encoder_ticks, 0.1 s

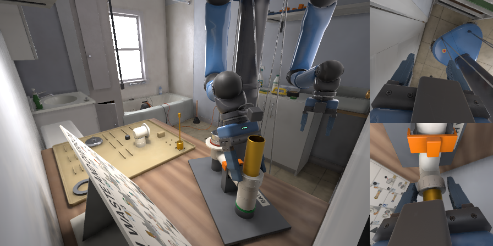R joints 4 7 100 14 -80 152, 574 -198 987, 46 21 -86, -41 91 0, 65. L joints -15 -22 130 0 -101 -25, 308 155 971, 12 -3 -99, -64 -77 -5, 70. Torso joints 816. Base. Camera 925 -355 1268, -92 0 -39, 0 100 -1
2098,2122,3187,2212,1142,3777,65,1875,1793,3530,2046,898,1765,70,816,0,0,2048

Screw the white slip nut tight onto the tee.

2155,2183,3111,2336,1049,3477,65,1876,1794,3529,2046,898,1765,70,816,0,0,2048
